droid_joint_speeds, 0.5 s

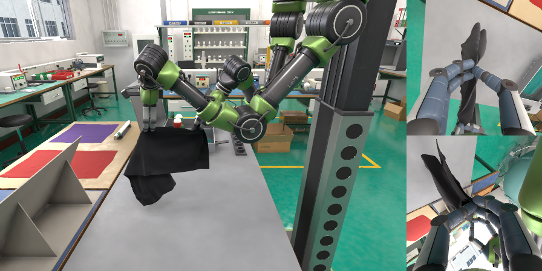R joints -53 18 115 -30 -111 -44, 470 204 342, 51 59 -62, -23 79 57, 0, tips 0 -4 141, 12 6 144, -12 7 144. L joints 8 33 98 46 -112 119, 640 230 344, 11 -3 -99, 24 -97 6, 0, tips 0 4 141, 12 -8 145, -12 -7 144. Torso joints 718. Base. Camera 450 998 634, 1 -92 -39, -100 -1 -1

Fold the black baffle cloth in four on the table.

[-0.02, 0.02, -0.03, -0.01, 0.00, 0.01, 1.00, 0.000, 0.000, 0.000, 0.000, 0.000, 0.000, 0.000, 0.000, 0.000, 0.02, 0.00, -0.01, 0.02, 0.00, -0.02, 1.00, 0.000, 0.000, 0.000, 0.000, 0.000, 0.000, 0.000, 0.000, 0.000, 0.000, 0.000, -0.004, -0.001]
